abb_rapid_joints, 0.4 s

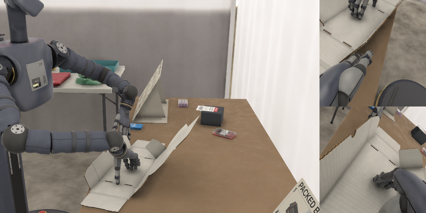R joints 57 37 -71 76 99 -60 -63, 551 -127 796, 2 3 -100, 3 100 3, 96, tips 15 -10 122, 21 106 124, 4 102 126, -13 107 122, -28 104 102. L joints 38 54 -55 108 93 -70 14, 372 147 836, -65 -24 -72, -65 66 37, 30, tips 55 -104 75, 27 -144 96, 4 -153 102, -18 -145 98, -40 -123 85. Torso joints 677. Base. Camera 1026 -1304 1516, -26 91 -33, 96 27 1
T_ROB_R: MoveAbsJ [57.3,36.8,-70.7,76.5,99.2,-60.3,-62.9], vmax, fine, tool0;
T_ROB_R: g_MoveTo 96.0;
T_ROB_R: Set_thumb [15.0,-10.0,122.5];
T_ROB_R: Set_index [21.4,105.9,124.2];
T_ROB_R: Set_middle [4.3,101.7,125.7];
T_ROB_R: Set_ring [-12.7,106.7,121.5];
T_ROB_R: Set_little [-27.7,104.2,102.3];
T_ROB_L: MoveAbsJ [38.0,53.7,-55.0,108.0,92.9,-70.1,13.9], vmax, fine, tool0;
T_ROB_L: g_MoveTo 29.8;
T_ROB_L: Set_thumb [55.1,-103.7,74.5];
T_ROB_L: Set_index [27.3,-143.8,96.4];
T_ROB_L: Set_middle [3.9,-153.2,102.0];
T_ROB_L: Set_ring [-17.8,-144.8,97.8];
T_ROB_L: Set_little [-40.4,-122.5,84.9];
Set_torso [676.7];
Set_base [0.0,0.0,0.0];

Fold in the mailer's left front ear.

T_ROB_R: MoveAbsJ [57.2,36.1,-71.8,74.8,98.2,-61.1,-63.0], vmax, fine, tool0;
T_ROB_R: g_MoveTo 83.7;
T_ROB_R: Set_thumb [14.6,-7.4,123.5];
T_ROB_R: Set_index [21.4,105.9,124.4];
T_ROB_R: Set_middle [5.3,94.3,128.1];
T_ROB_R: Set_ring [-12.8,106.5,122.0];
T_ROB_R: Set_little [-27.6,104.2,102.5];
T_ROB_L: MoveAbsJ [45.0,47.3,-54.7,92.5,97.1,-79.9,1.2], vmax, fine, tool0;
T_ROB_L: g_MoveTo 30.1;
T_ROB_L: Set_thumb [55.1,-103.7,74.6];
T_ROB_L: Set_index [27.2,-143.5,96.6];
T_ROB_L: Set_middle [4.4,-153.3,101.9];
T_ROB_L: Set_ring [-17.9,-144.8,97.9];
T_ROB_L: Set_little [-40.4,-122.6,84.8];
